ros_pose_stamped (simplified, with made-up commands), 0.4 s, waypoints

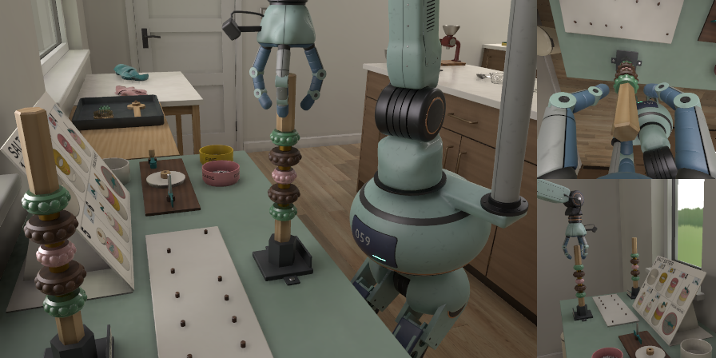R 357 78 303, 0 0 -100, -64 -77 0, 56, tips 0 -36 146, 31 18 147, -31 18 146. Camera 765 679 460, -49 -79 -37, -85 53 1
pose: {position: {x: 0.3567, y: 0.0781, z: 0.3029}, orientation: {x: -0.941, y: 0.338, z: 0.001, w: 0.002}}
gripper: {position: 0.0565}
thumb: {thumb_x: 0.0000, thumb_y: -0.0363, thumb_z: 0.1463}
index: {index_x: 0.0315, index_y: 0.0182, index_z: 0.1469}
middle: {middle_x: -0.0311, middle_y: 0.0183, middle_z: 0.1463}

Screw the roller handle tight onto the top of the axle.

pose: {position: {x: 0.3572, y: 0.0767, z: 0.3782}, orientation: {x: -0.941, y: 0.338, z: 0.000, w: 0.002}}
gripper: {position: 0.0569}
thumb: {thumb_x: 0.0000, thumb_y: -0.0370, thumb_z: 0.1461}
index: {index_x: 0.0315, index_y: 0.0184, index_z: 0.1468}
middle: {middle_x: -0.0312, middle_y: 0.0183, middle_z: 0.1462}
